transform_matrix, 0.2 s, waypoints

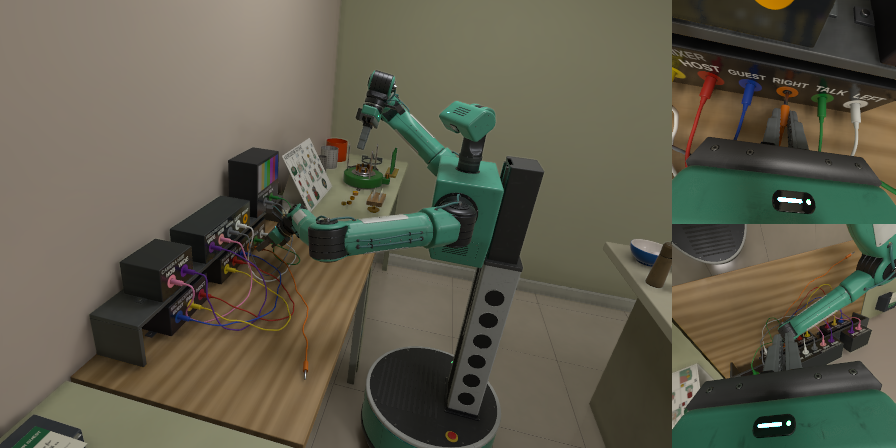R 410 92 453, 15 34 -93, 0 94 35, 5. L 725 182 49, 70 1 -71, 2 -100 1, 12. Base. Camera 157 1436 785, 21 -89 -42, -96 -26 8
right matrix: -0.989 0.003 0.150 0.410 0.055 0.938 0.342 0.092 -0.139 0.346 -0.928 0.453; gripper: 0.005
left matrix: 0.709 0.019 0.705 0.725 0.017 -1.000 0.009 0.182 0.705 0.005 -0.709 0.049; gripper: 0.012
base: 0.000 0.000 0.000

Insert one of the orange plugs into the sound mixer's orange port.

right matrix: -0.989 0.003 0.150 0.410 0.055 0.938 0.341 0.092 -0.139 0.346 -0.928 0.453; gripper: 0.008
left matrix: 0.709 0.018 0.705 0.727 0.016 -1.000 0.009 0.182 0.705 0.005 -0.709 0.050; gripper: 0.000
